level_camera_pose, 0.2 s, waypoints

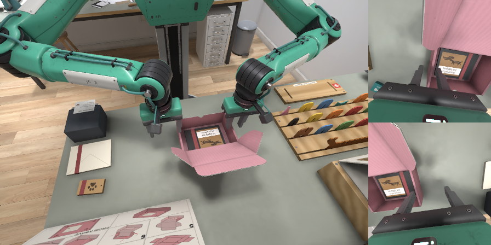R -68 469 314, 2 100 0, -98 2 -20, 78. L 168 499 358, -4 100 -1, -98 -4 -19, 34. Base. Camera 579, -1 80 59, 100 2 0
R483617328502600500402502480078 L542625340496600499402496481034 B500500500

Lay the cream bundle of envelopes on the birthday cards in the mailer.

R467617326501600500402501479100 L541619341497600499402497481034
